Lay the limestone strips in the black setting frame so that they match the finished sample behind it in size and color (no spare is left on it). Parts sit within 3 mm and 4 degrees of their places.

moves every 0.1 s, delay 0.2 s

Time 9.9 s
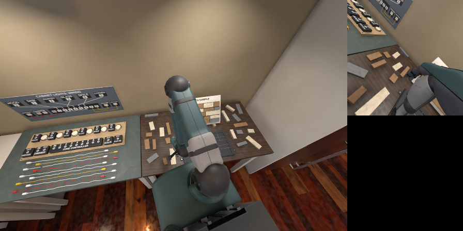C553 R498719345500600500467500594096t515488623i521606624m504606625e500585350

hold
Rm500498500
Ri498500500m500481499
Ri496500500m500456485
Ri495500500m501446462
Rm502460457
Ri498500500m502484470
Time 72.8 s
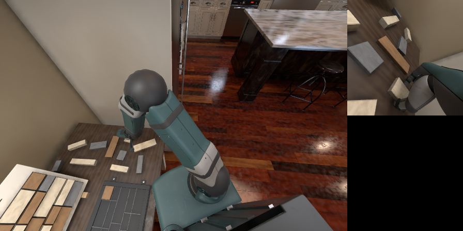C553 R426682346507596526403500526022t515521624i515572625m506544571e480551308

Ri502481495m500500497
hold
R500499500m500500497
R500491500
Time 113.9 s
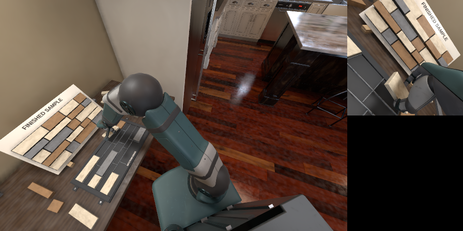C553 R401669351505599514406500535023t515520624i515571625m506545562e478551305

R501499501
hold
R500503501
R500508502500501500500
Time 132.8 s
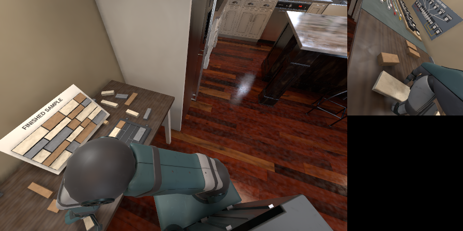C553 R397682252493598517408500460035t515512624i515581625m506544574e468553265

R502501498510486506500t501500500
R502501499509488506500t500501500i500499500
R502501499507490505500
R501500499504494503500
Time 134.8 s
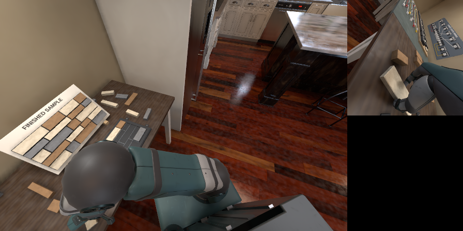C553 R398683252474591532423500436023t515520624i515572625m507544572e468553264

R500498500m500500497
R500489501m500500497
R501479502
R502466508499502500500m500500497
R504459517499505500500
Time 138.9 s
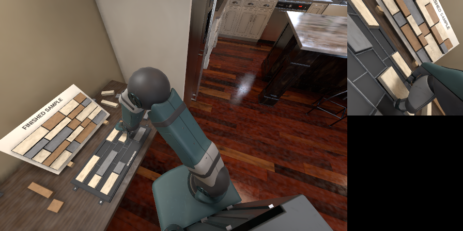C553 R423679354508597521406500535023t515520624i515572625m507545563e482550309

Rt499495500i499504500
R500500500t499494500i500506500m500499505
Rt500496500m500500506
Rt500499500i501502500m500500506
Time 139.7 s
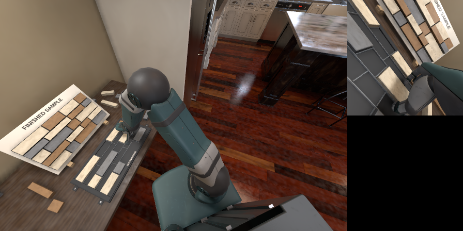C553 R423679354508597521406500535033t515514624i515579625m507544571e482550309

hold
R500498500
R500491500
R500482501t500497500i500504500
R500473504500501500500
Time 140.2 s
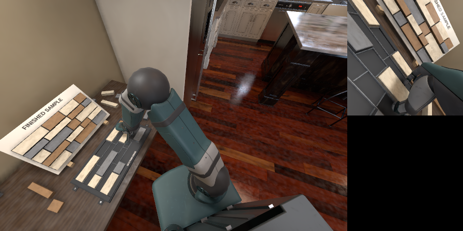C553 R423679354508597521406500535032t515514624i515579625m507543574e482550309

R499468511500502500500t500497500
R497474525499505500500
R496484539498508501500
R495494548498509501500
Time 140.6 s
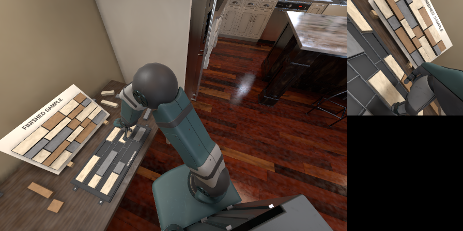C553 R423669356508597521407500536036t515511624i515583625m507543574e487545306

R495498553498510501500
R496500554498510501500
R496500554499509501500
R495500554499508501500
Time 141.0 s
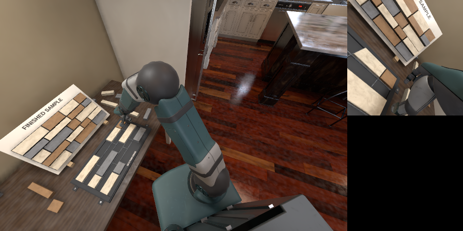C553 R420664374510598517412501548037t515511624i515583625m507543574e487549313

R495500554499509502500
R496499554499509502500
R496499554499508502500
R495500554499507502500
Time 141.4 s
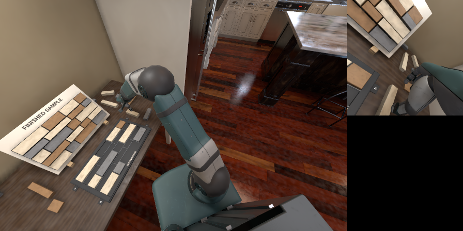C553 R418665396510599513419501559037t515511624i515583625m507543574e484558323

R496501553500507502500
R496500551500507502500
R496500546499506502500
R497504533500504501500
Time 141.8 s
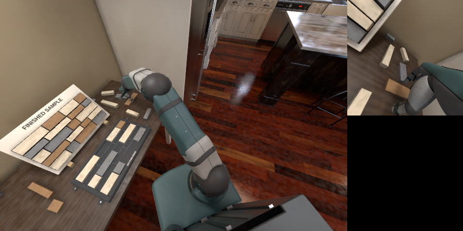C553 R416665418510599509426501568037t515511624i515583625m507543574e482572334

R499507519500502501500
R500505508501501501500
hold
hold
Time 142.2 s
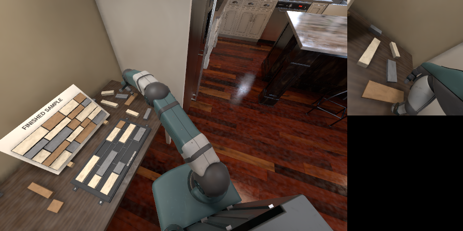C553 R415666432509599507431501572037t515511624i515583625m507543574e481587341

R500500500
R500500500500501500500t500495500i500505500
R499502500498505503500
R498505500495509505500
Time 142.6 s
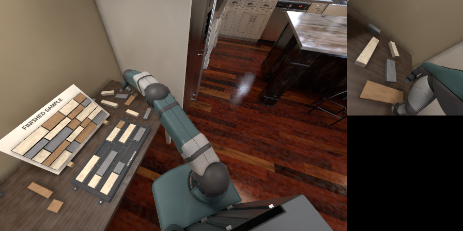C553 R414666433508599508431500573037t515511624i515583625m507543574e481587341

R497507500494512507500
R497509500494513508500
R499515500496510506500
R500522500498506503500
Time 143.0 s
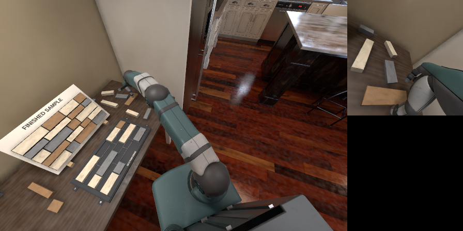C553 R413669433501600501442500581044t515506624i515588625m507543574e481589342

R500523500
R500519500
R500517499500500500500
R500515500500501501500
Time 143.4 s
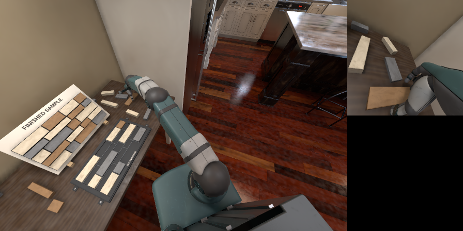C553 R413677433496600497448500586044t515506624i515588625m507543574e480593343

R500511500499505503500
R502504501497510506500
R502500501496513509500
R503500500496515510500
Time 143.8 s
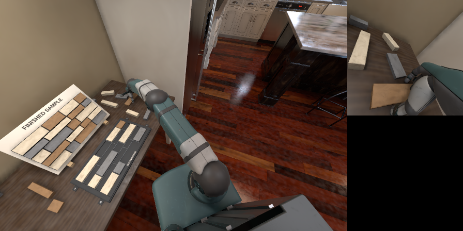C553 R413683432493600496452500588044t515506624i515588625m507543574e480597344

R504501499496515511500
R506501499496515512500
R507500498497515512500t501500500
R507501497498514512500
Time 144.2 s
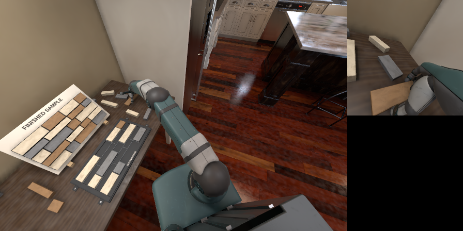C553 R413683432477597493472500596045t514506624i515588625m507543574e481594344

R506500498498510509500t501500500
R504500499499505504500t501500500
R501500500500497497500
R499499500502490491500
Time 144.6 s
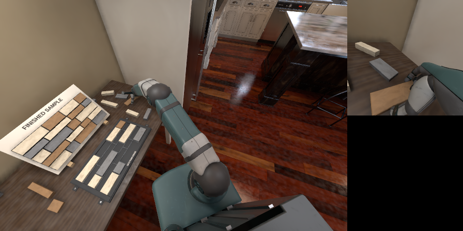C553 R415683432462592496489500599046t515505624i515588625m507543574e483589343

R498499500502486488500
R498499500503485488500
R498500500503485488500
R498499500504485489500t500505500i500495500
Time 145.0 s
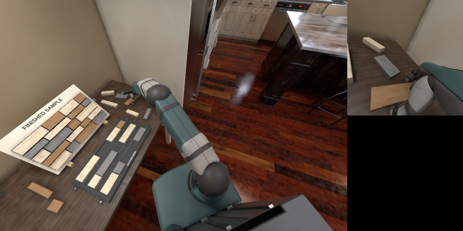C553 R415682431475597493475500597046t515505624i515588625m507543574e482590343

R497499500505484489500
R498500499505484489500t500505500i500495500
R498500499506484490500t500504500i500496500
R498499499506484491500t500501500i500498500m500500499
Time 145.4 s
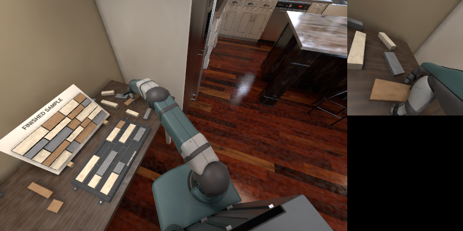C553 R415682432492600496453500589039t515509624i515584625m507543574e481593343

R498500498507485491500t500503500i500498500m499500500
R498500498507484491500t499500500
R499500498508484492500t500502500
R499500498508485492500t500501500i500498500
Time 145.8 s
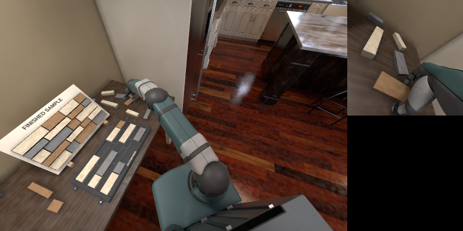C553 R415683431506600505434500575035t515512624i515581625m506543574e480594343

R499500498508487493500t501500500i500499500
R499500499507489495500t500501500i500498500m501500499
R500500499504494497500i500501500m501500500
Ri500501500
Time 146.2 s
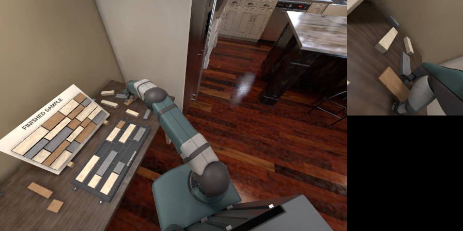C553 R415682431514597519420500560033t515513624i515579625m506543574e479593342

R500500500i500501500
R500500500500500500500
Rt500505500i500495500
hold
Rt500505500i500495500
Rt500504500i500495500
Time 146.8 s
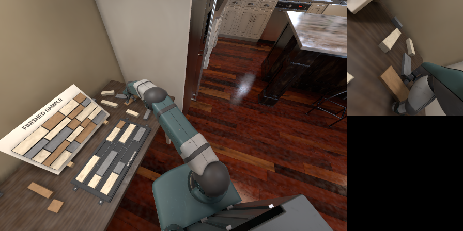C553 R415683431515596522418500557031t515514624i515579625m507543574e479592342

Rt500504500i499500500
Rt500504500i500501500
Ri501495499
Rt501510498i502487498m500500498
Rt501516496i502481496m500500497
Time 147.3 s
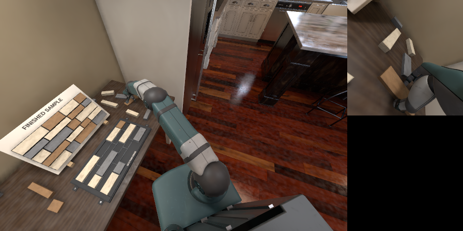C553 R415683431515596522418500557024t515520625i515575625m507543574e479592342

Rt501517496i502482496m500500497
Rt501518496i502481496m500500497
Rm500500497
R500498500m500500497
R500489500m500500497
R500478498
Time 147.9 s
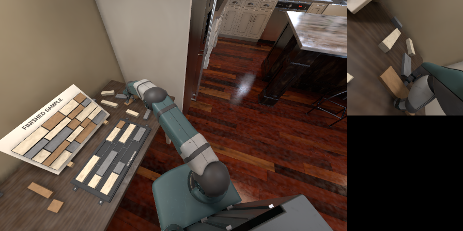C553 R415683431515596522418500557021t515521624i515572625m507543569e479592342

R501464491m500500497
R503458481499500500500
R506465467498500501500
R508479455498500501500m500501498
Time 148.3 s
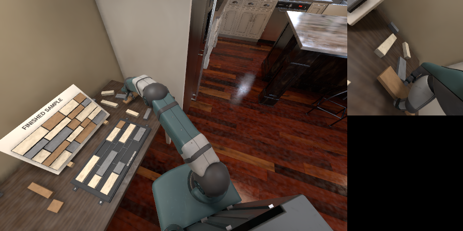C553 R415672428515596522418500557022t515521624i515572625m507543565e480586340

R509490447498499501500
R509496445497499501500
R510499444497499501500
R509500444497498501500
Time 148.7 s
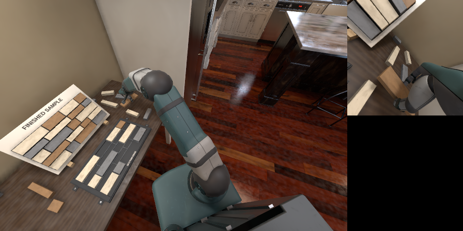C553 R418664410513597520417499556022t515521624i515572625m507544563e483566330

R509500444497498501500
R509500444497497501500
R509500444497497501500
R508499443497496501500
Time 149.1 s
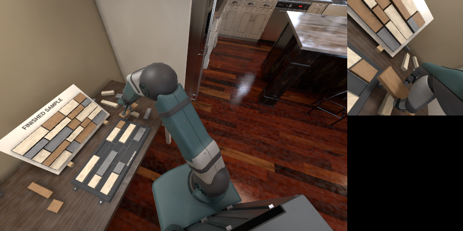C553 R422664387510598517416499554022t515521624i515572625m507544563e487553319

R508499443497496501500
R508500444497496501500
R509500444497495500500
R508500443497494500500
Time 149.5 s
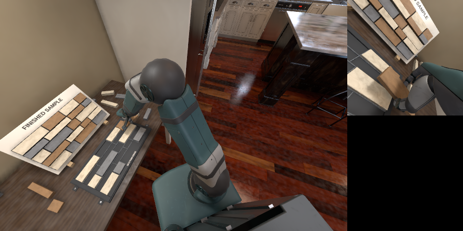C553 R426664363507599515413499550022t515521624i515572625m507544563e491545309

R508500443497494501500
R508500443497494501500
R507503447497493500500
R506507454498493500500
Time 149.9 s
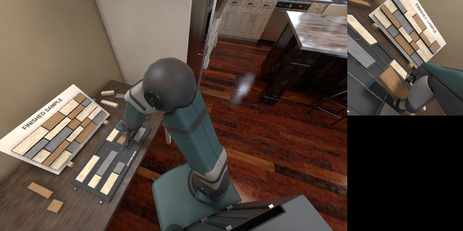C553 R430664340505599512409500542022t515521624i515572625m507544563e494539299

R503513469
R501517484499498500500t502519496m500501500
R499513493499499500500
hold
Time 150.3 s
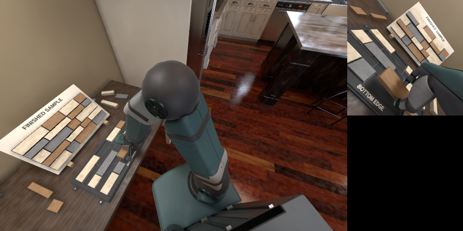C553 R432668325504599510406500535022t515521624i515572626m507544563e495537293

hold
hold
hold
hold
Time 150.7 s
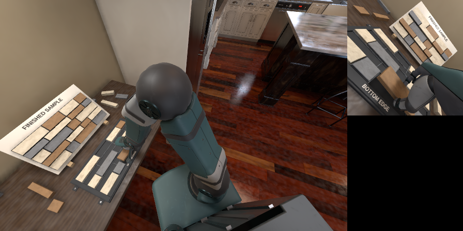C553 R432670324504599510406500535022t516521624i515572626m507545563e492538294

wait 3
R500505500
R500511500
R500514500
R500512500
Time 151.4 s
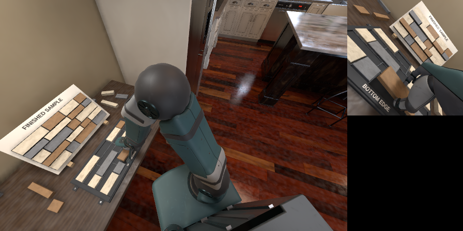C553 R432672324504599510406500535022t516521624i515572626m507545563e491539294

R501510500
R500507500
R500506500
R500505500t501514497i501486497
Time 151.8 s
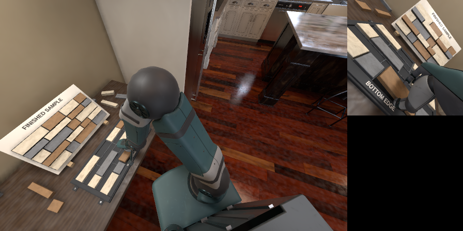C553 R432677324504599510406500535022t516521624i515572626m507545563e487542297

R500503500t500505499i500495499
Rt500499500i500501500
Rt500497500i500503500
Rt500495500i500505500
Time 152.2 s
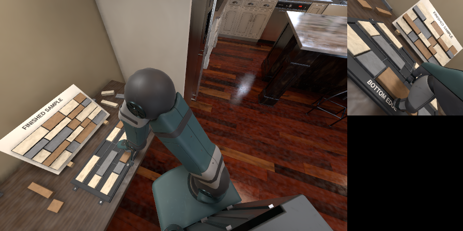C553 R432679324504599510406500535023t516521624i515573626m507545563e485543298

Rt500493500i500506500m500499505
Rt500494500i500504500m500500506
Rt500495500i500501500m500500506
Rm500500505
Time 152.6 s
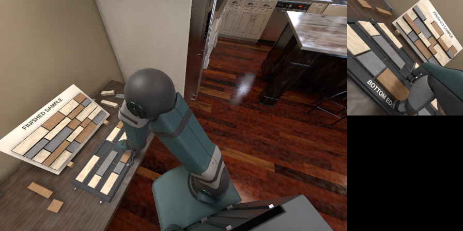C553 R432679324504599510406500535032t515515624i515579626m507544566e485543298

Rm500499505
hold
Rt499500500
Rt500501500
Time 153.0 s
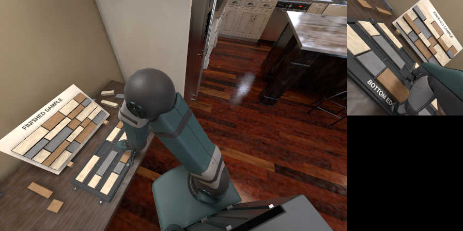C553 R432679324504599510406500535034t515512624i515579626m507544573e485543298

R501499500t499500500i500501500
R501490500t500501500
R499480500500499500500t500497500i500504500
R495470496501497500500
R489467490501495500500t500498500
R478475480502490499500
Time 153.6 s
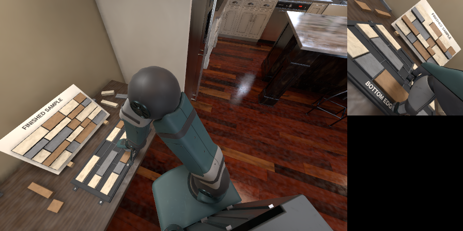C553 R432675324504599510406500534035t515512624i515581626m507544574e489541296

R468487470503485499500
R460496463504482499500
R458499460504481500500
R457500459505481500500
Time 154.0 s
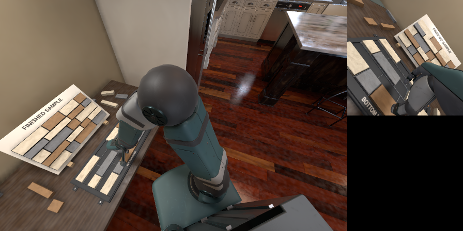C553 R424665316503599514402500521038t515510624i515583626m507544574e493537289

R457501458505482500500
R457501458504483501500
R457500457504484501500
R458500458505484502500
